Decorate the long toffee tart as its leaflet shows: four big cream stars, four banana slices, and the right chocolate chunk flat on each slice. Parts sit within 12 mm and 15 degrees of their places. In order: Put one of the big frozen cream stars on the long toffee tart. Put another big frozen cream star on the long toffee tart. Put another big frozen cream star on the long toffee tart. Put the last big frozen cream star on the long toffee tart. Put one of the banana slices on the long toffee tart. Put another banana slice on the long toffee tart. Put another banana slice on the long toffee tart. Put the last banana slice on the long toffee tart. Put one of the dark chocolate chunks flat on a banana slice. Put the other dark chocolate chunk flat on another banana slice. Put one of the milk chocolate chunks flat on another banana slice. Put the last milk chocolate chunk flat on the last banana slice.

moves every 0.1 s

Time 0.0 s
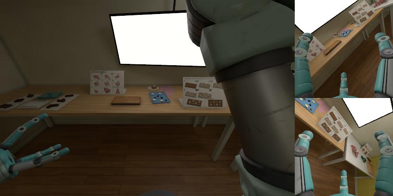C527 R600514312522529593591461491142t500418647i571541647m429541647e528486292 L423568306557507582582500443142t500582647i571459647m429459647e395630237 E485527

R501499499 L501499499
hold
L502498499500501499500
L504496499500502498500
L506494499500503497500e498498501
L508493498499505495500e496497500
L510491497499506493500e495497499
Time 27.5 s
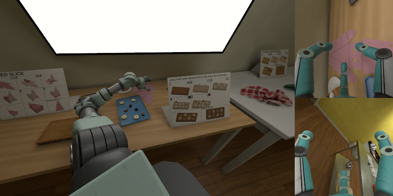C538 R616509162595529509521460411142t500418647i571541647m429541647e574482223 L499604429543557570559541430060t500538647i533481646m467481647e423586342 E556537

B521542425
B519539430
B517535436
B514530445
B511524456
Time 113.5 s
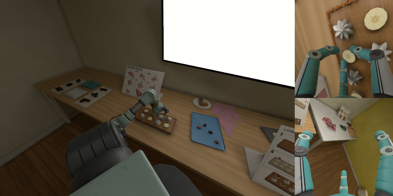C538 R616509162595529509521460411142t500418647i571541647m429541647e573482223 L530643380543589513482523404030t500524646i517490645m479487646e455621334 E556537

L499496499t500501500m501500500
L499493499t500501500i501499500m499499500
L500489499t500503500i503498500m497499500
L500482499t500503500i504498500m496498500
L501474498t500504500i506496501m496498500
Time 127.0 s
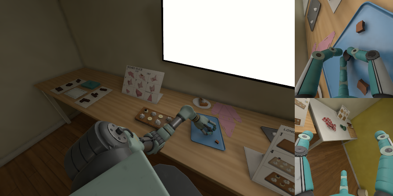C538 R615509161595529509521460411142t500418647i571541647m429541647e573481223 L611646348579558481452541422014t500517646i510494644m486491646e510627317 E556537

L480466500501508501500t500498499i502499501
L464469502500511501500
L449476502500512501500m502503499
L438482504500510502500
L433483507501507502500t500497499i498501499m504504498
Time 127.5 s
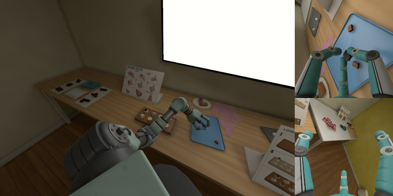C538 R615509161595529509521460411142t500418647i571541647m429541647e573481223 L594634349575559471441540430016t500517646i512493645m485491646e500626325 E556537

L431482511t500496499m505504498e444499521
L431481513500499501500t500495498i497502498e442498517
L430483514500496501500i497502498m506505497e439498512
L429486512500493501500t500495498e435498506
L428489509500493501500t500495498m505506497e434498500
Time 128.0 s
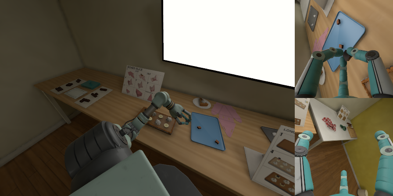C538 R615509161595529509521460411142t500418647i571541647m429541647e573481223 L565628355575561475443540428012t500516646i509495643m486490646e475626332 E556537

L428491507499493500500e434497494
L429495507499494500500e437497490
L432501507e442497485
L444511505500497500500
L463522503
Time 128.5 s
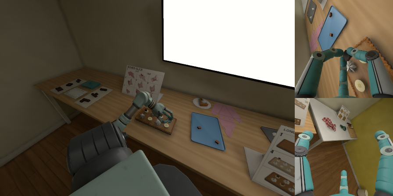C538 R616509162595529509521460411142t500418647i571541647m429541647e574482223 L540628358577561480449540424012t500516646i508495642m486490646e450625327 E556537

L482529500
L493529500500500500500t500497499i502499502m502506499
L498524499t500498499i504498502m500504499e507513486
L499517499i503498502
L500511499m502504499
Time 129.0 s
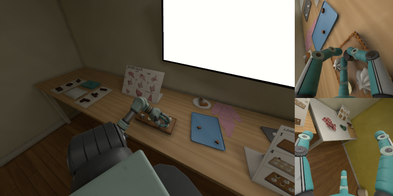C538 R616509162595529509521460411142t500418647i571541647m429541647e574482223 L535639358577560480449540424016t500517646i511493644m484491646e449630320 E556537

L500505499
hold
hold
hold
hold
hold
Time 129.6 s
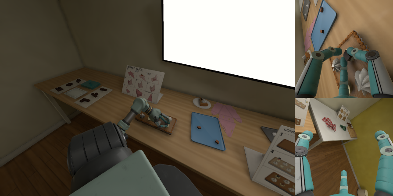C538 R616509162595529509521460411142t500418647i571541647m429541647e574482223 L535640359577560480449540424016t500517646i512493645m484491647e450631319 E556537

L500497499t500499500m502501499
L499496499t500499500m501500500
L499493499t500501500i501499500m499499500
L499490499t500503500i503498500m497499500
L500482499t500504500i504498500m496499500
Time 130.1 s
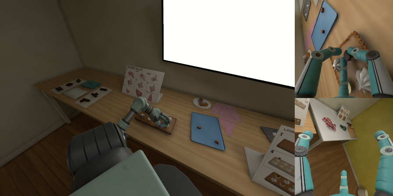C538 R616509162595529509521460411142t500418647i571541647m429541647e574482223 L535639359577560480449540424019t500518646i513492645m483490647e449630320 E556537

L501475499t500504500i504498500m496498500
L508468499t500503500i505498501e501488518
L517467499500498501500t500502500i504498502e509488521
L533475500501495503500i504498501e525493521
L547486502501490506500t500501500i502498501e538497519
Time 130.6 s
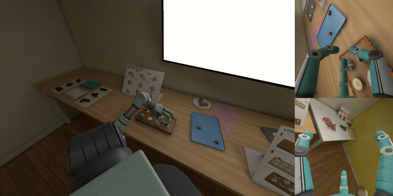C538 R616509162595529509521460411142t500418647i571541647m429541647e574482223 L540629359577562482450539423029t500523646i519489646m479488647e451626327 E556537

L557494502502486508500e549500516
L560498502502483510500e555499514
L559499502501482511500i501500500e558497513
L558499502501481511500e561495511
L558499502501481511500e565493508
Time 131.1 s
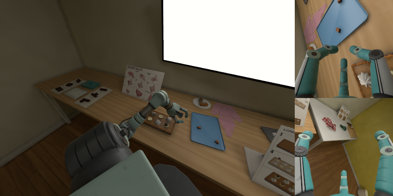C538 R616509162595529509521460411142t500418647i571541647m429541647e573482223 L561628361570571497461535414031t500523646i520488646m479488647e472625333 E556537

L558499502500482510500e568491504
L556499502500485509500
L550499502500488507500
L534499501
hold
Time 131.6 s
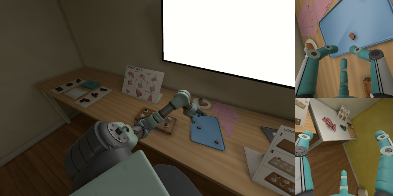C538 R615509162595529509521460411142t500418647i571541647m429541647e573482223 L585629363559580512477530407031t500523646i521488646m479488647e496621334 E556537

L505498499
hold
hold
L500498499500500500500
hold
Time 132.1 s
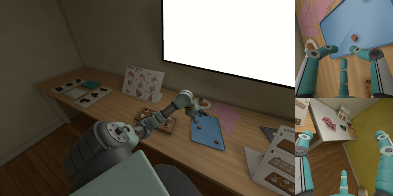C538 R615509161595529509521460411142t500418647i571541647m429541647e573481223 L587629363558580512478530407031t500523646i521488646m479488647e498620334 E556537

hold
L510510494t500503500i502499500m498499499
L521522489
L527532486t500502500m499499500
L526534487
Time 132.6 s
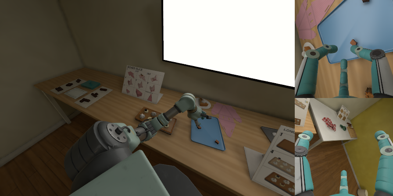C538 R615509161595529509521460411142t500418647i571541647m429541647e573481223 L591634361558580512478530407035t500526646i522488646m478487646e501622330 E556537

L518532491
L510529495
L504523498
L501518499
L500510499
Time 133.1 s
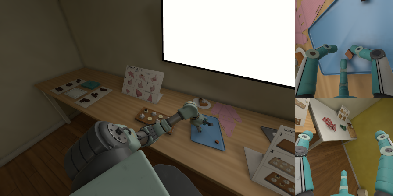C538 R615509161595529509521460411142t500418647i571541647m429541647e573481223 L597647358558580512478530407036t500526646i522487646m478487647e503625325 E556537

hold
hold
Lt500501501
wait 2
L498502500t500494501i493504500m507505500
L497504499t500489501i490506500m510506500
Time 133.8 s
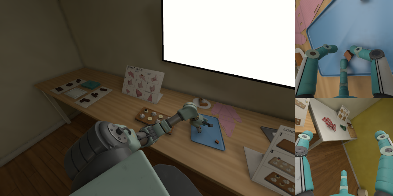C538 R615509162595529509521460411142t500418647i571541647m429541647e573482223 L597648358558580512478530407032t500523646i521488647m479488647e502626325 E556537

L497505499t500490500i490506500m510506500
L497503500t500497499i495503498m505503498
L497499500t500497497i494503496m507507495
L497493500
L498483500t500495498i495503497m508508495
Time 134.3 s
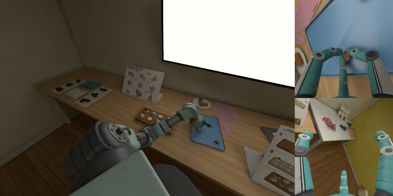C538 R615509162595529509521460411142t500418647i571541647m429541647e573482223 L596649358558580512478530407013t500516646i510495644m487490646e502626325 E556537

L498474500i498501499m505507497
L490468503500502500500t500496499i502499502m502505499
L479467506500504500500m501505499
L463471512500506500500m502506499e477492520
L450478515499508501500e464494521
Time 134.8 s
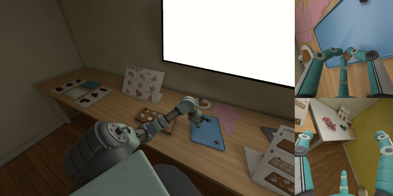C538 R615509161595529509521460411142t500418647i571541647m429541647e573481223 L591637360559580510475530408014t500516646i510494645m486491647e499623330 E556537

L440484518499511501500
L436486520500513501500i500500499m505506497
L434486521500514501500t500495498i499501499m506506496
L434487521500515501500i498501499m507507496e445483521
L434486521500516501500t500494498i497501499e447481518
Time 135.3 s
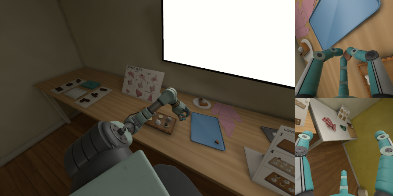C538 R615509161595529509521460411142t500418647i571541647m429541647e573481223 L565632368559581500459530414013t500516646i509495644m486491647e477619340 E556537

L435487520500516501500t500493497i497501499m507508496e449479515
L435487520500514501500i498501499e450477513
L435488520500513501500e452477510
L438494519500511501500t500494498i501500500m506507496e458482505
L445503517500509501500i500501500m507508496e466489499
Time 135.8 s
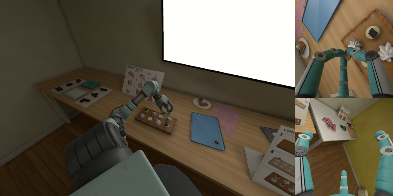C538 R615509162595529509521460411142t500418647i571541647m429541647e573482223 L541628376557582490444529423011t500516646i507496643m486491647e456610344 E556537

L462516511500507501500i501500500m506508496e482501494
L480526505500505500500t500496498i503498502m503506498
L493529501m503505498
L498526499
L500518499500500501500m503505498
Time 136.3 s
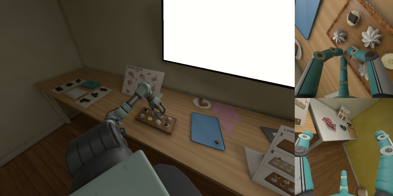C538 R616509161595529509521460411142t500418647i571541647m429541647e574482223 L529637379556582485437529428014t500516647i510495645m485491647e451613340 E556537

L500513498
L500507498
hold
hold
hold
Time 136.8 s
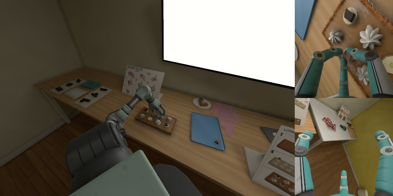C538 R616509161595529509521460411142t500418647i571541647m429541647e574482223 L529641379555582484437528428014t500516646i510494645m485491647e452615339 E556537

L500498499t500497499m503504498
L499496499t500499500m501501500
L499493499t500501500m499500500
L499489499t500502500i502499500m498499500
L500482499t500503499i504498500m497499499e500493506
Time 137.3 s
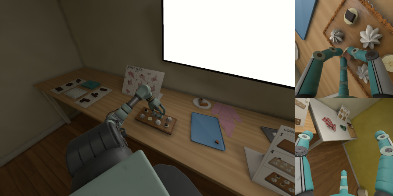C538 R616509162595529509521460411142t500418647i571541647m429541647e574482223 L529639379555582485437528427017t500518647i511494645m483490647e452614339 E556537

L502474498t500504499i505497500m496498499
L510469495500501499500t500505500i507496501m496498500
L520468490500502499500i507496501
L536477483499505497500i505497501e524495511
L550488478499507496500i503498501e539505506
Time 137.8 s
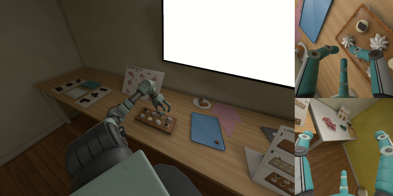C538 R616509161595529509521460411142t500418647i571541647m429541647e574482223 L537629376556581482436529429030t500523647i519489646m479488647e454609344 E556537

L561497473498511494500e551513501
L566502472497513493500e557514498
L567503471496515491500e561513495
L567503471496516491500e564510492
L567503471495517490500e566506490
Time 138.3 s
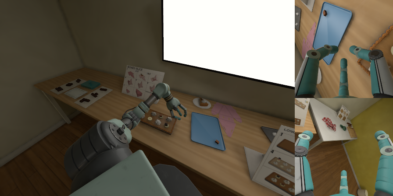C538 R616509161595529509521460411142t500418647i571541647m429541647e573482223 L564630365559573467426533441031t500523647i520488646m479488647e476614344 E556537

L567503471495518490500e569501489
L567504472495518491500e570495488
L567504471495517492500e571489487
L566504471495515493500e570484486
L564503472495513494500e568478485
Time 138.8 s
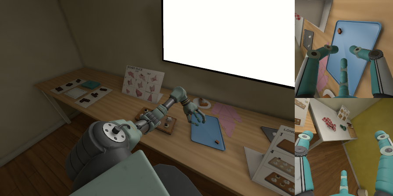C538 R615509161595529509521460411142t500418647i571541647m429541647e573481223 L591632353557563447418539458031t500523647i520488646m479488647e504612339 E556537

L560502474496510495500
L552502477497508496500
L535501483
hold
hold
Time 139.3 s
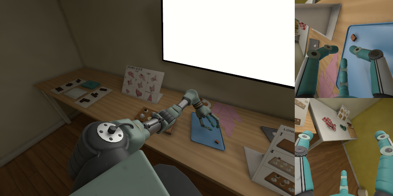C538 R615509161595529509521460411142t500418647i571541647m429541647e572481223 L608633346554558439416540464031t500523647i520488646m479488647e523603335 E556537

hold
hold
L499498499500500500500
hold
hold
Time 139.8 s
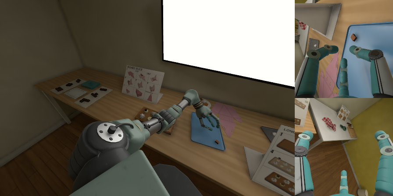C538 R615509161595529509521460411142t500418647i571541647m429541647e572481223 L608633346554558439416541464031t500523647i520488646m479488647e523603334 E556537

hold
hold
hold
L498498499
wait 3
L503503486t500503500i502499500m498499499
L507508474
L510513463t500502500i502499500
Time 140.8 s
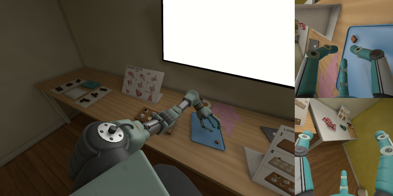C538 R615509161595529509521460411142t500418647i571541647m429541647e573481222 L609634343554558439416541464034t500526647i521488646m478487646e523605333 E556537

L511515461m499500500
L509519467
L507522475
L503522486
L502520492
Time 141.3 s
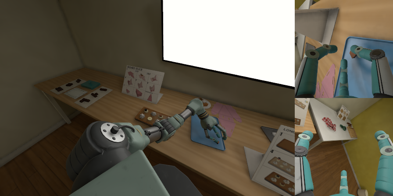C538 R615509161595529509521460411142t500418647i571541647m429541647e572481223 L612641331554558439416541464036t500526647i522487646m477487646e523613325 E556537

L500516497
L499513498
L499507499
hold
L499500499
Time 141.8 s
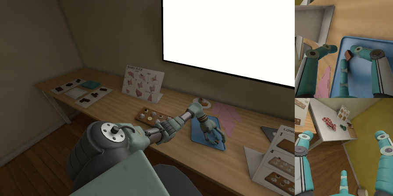C538 R615509161595529509521460411142t500418647i571541647m429541647e573481223 L613647330554558439416541464035t500526646i522487646m477487646e524613324 E556537

hold
hold
L498502500t500492500i493504500m506503500
L498504501t500489500i490506500m510505500
L498504501t500490500i490506500m510505500
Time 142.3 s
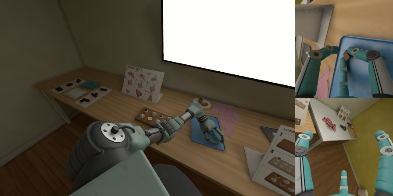C538 R615509161595529509521460411142t500418647i571541647m429541647e573481223 L613648330554558439416540464023t500518646i517490647m483489646e524613324 E556537

Lt500499499i497502498m502502499
L498497500t500498498i496503496m505505496
L498491499t500497497i495503496m506507495
L498480499t500496499
L497471500t500497499i500500501m502504499
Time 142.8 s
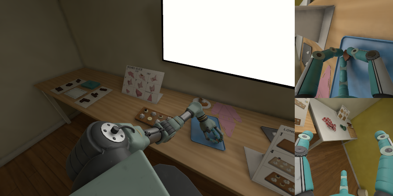C538 R615509161595529509521460411142t500418647i571541647m429541647e572481223 L612645330554558439416540464013t500516646i509495643m486490645e523613324 E556537

L486468505500498499500t500498500i503498502m500503500
L472469510500496500500e476510509
L455476516500494500500e461518511
L444481521500493500500
L436487524500492500500t500496499i499500500m503503499
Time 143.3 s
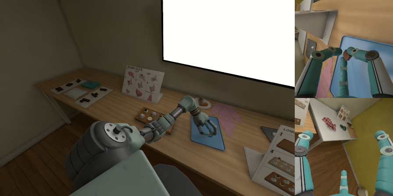C538 R615509161595529509521460411142t500418647i571541647m429541647e572481223 L598635337559559444419541458016t500517646i512493644m485491646e511618328 E556537

L433489525500491500500t500496498i498501499m504504498
L432491525500489500500t500495498i497501499e435513512
L432491525500488500500i497502499m505505497e435510508
L432491525500488500500t500495498m506505497e435507505
L431491525500487500500t500494498i498502499m507506497e435503503
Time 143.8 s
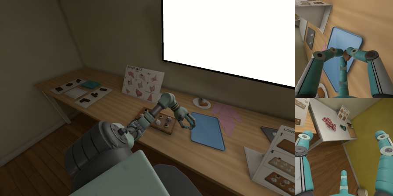C538 R615509161595529509521460411142t500418647i571541647m429541647e573481223 L573632347566559454426541446013t500516646i508495643m485490646e484624333 E556537

L431491525500486501500m506506497e435501500
L432491524500486501500e437498497
L432491525500486501500e440496495
L432491525500487500500e442494493
L432491525500487500500e445492491
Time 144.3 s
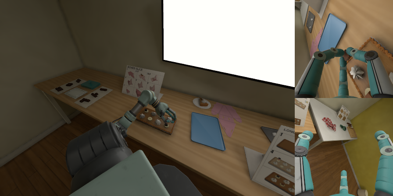C538 R616509162595529509521460411142t500418647i571541647m429541647e573481223 L543629359574559469439540431011t500515646i507496643m486490646e457624331 E556537

L433491525500488500500e448490490
L433491525500489501500e452488490
L433492525500490501500t500494497m505508497e457487490
L435496524500491501500e463489489
L440503522500492501500e470492488
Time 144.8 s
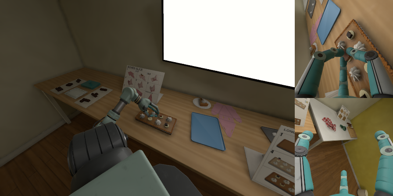C538 R616509162595529509521460411142t500418647i571541647m429541647e574482223 L515627370578560481451540423011t500515646i507496643m486490646e438620327 E556537

L456516516500494500500e484501486
L474527509500496500500e497510485
L489530502i500499500m505507497e507514486
L496527500t500497499i503498502m502505499
L499520499m501505499
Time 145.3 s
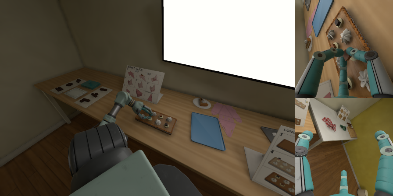C538 R616509162595529509521460411142t500418647i571541647m429541647e574482223 L506636374579560485454540421012t500515646i508496643m485490646e435622321 E556537

L500515499
L500508498
Lm503504498
hold
hold
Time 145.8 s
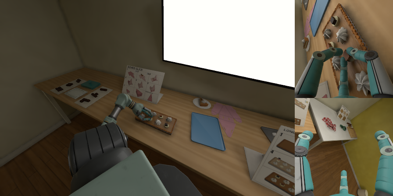C538 R616509162595529509521460411142t500418647i571541647m429541647e574482223 L506641374579560485454540421014t500516647i510494645m484491647e436624320 E556537

hold
hold
hold
L501498499
hold
Lt500497498m504503498
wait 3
